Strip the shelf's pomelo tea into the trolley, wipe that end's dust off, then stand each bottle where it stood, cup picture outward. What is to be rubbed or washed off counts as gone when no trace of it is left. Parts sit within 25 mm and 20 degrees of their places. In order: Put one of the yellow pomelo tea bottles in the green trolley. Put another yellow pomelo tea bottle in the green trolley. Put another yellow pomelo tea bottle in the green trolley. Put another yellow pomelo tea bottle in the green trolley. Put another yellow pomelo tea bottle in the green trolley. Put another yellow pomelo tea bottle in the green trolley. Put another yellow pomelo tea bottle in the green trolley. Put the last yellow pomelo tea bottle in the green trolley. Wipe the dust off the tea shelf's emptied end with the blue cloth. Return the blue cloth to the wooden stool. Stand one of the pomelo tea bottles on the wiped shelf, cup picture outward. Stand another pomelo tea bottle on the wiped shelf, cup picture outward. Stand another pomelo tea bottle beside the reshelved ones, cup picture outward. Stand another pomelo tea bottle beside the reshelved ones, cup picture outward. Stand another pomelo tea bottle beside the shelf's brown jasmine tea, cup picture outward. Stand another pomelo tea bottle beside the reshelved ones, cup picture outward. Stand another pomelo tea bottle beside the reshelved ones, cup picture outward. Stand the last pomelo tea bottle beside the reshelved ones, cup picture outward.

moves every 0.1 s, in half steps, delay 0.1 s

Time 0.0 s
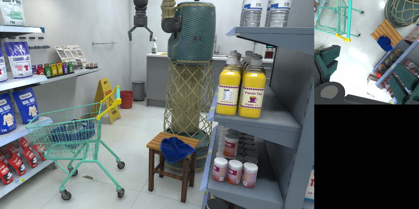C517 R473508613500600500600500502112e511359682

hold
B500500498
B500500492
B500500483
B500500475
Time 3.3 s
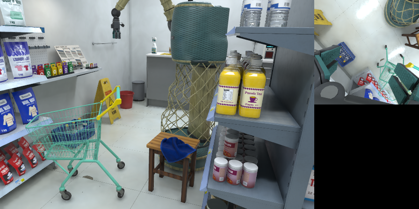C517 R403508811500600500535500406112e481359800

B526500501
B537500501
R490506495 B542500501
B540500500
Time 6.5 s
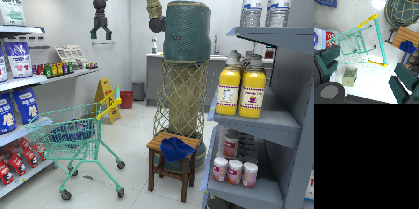C517 R401508659500600500592500462112e463360708

hold
R500500497500498503500
R499502490500496506500e500500500
R501504483499496508500e494500502
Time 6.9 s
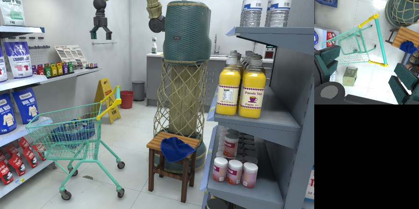C517 R401508659498600500593502463112e464360708

R499506477496494511500e495500504
R499506472493492514500e497500503
R503504461492488515500e497500503
R508502448489486518500e498500501
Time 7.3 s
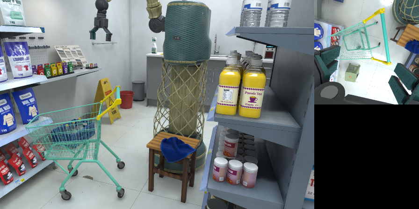C517 R401510654490599497594508467112e463360709

R513500439486484517500e497500503
R520496428482482518500e495500504
R529492417476480518500e494500505
R541488407472476513500e492500506
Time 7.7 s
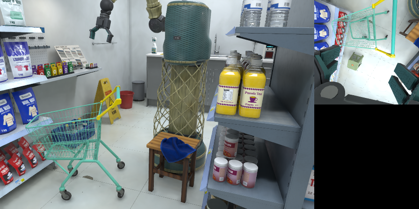C517 R405509637477595481596519480112e462360709

R558482398468474512500e492500506
R577476393464472507500e491500508
R595468390460468500500
R610458388458464497500e490500506
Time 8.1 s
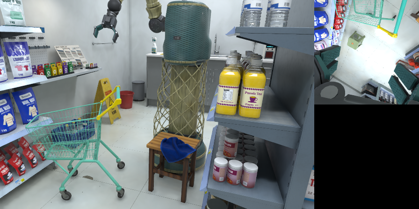C517 R418506617478588457597521493112e461360709

R624448389457460492500e490502503
R638442393457458487500e487504500
R647434401458456481500e486506496
R648426411461454478500e485508492
